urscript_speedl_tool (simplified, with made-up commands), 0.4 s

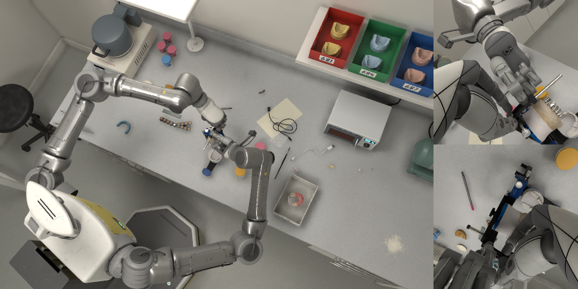R -179 1333 476, -78 5 62, 4 100 -3, 0, tips 18 41 122, 20 60 123, 7 49 67, -11 47 60. L -161 1320 505, 1 100 3, -78 -1 62, 2, tips 16 -37 134, 18 -63 136, 7 -47 76, -11 -44 68. Base. Camera 1599, -11 95 31, 99 12 0

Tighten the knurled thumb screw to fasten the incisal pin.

right: speedl(in_tool([0.000, 0.000, 0.000, 0.00, 0.00, 0.00]), a=5)
right: rq_move(255)
right: set_thumb([0.000, 0.000, 0.000])
right: set_index([0.000, 0.000, 0.000])
right: set_middle([0.000, 0.000, 0.000])
right: set_ring([0.000, 0.000, 0.000])
left: speedl(in_tool([0.002, -0.001, 0.001, 0.01, -0.01, -1.56]), a=5)
left: rq_move(241)
left: set_thumb([-0.001, 0.001, 0.002])
left: set_index([-0.005, 0.001, 0.002])
left: set_middle([0.000, 0.000, 0.010])
left: set_ring([0.000, 0.000, 0.008])
set_base([0.000, 0.000, 0.000])
